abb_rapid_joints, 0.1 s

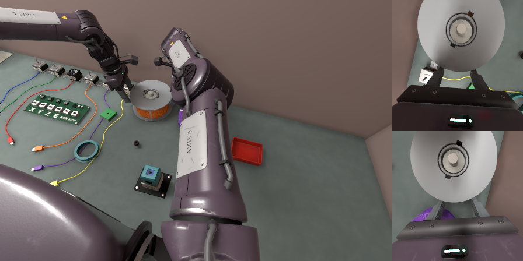R joints 93 -11 -137 29 -53 53 -137, 646 9 73, -6 23 -97, 97 26 0, 64. L joints 101 33 -119 76 -57 20 -118, 597 185 74, 7 -21 -98, -96 -27 -1, 64. Torso joints 725. Base. Camera 120 -184 643, 56 8 -83, 25 -96 8
T_ROB_R: MoveAbsJ [93.2,-11.5,-136.8,28.7,-52.8,52.8,-137.1], vmax, fine, tool0;
T_ROB_R: g_MoveTo 64.4;
T_ROB_L: MoveAbsJ [100.9,33.1,-119.4,76.0,-57.4,19.9,-117.7], vmax, fine, tool0;
T_ROB_L: g_MoveTo 64.3;
Set_torso [724.9];
Set_base [0.0,0.0,0.0];

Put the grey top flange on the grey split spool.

T_ROB_R: MoveAbsJ [91.7,-12.0,-137.0,27.7,-51.4,52.7,-136.2], vmax, fine, tool0;
T_ROB_R: g_MoveTo 63.8;
T_ROB_L: MoveAbsJ [99.7,32.7,-119.4,75.6,-55.9,19.8,-118.2], vmax, fine, tool0;
T_ROB_L: g_MoveTo 63.8;
Set_base [0.1,0.0,0.0];
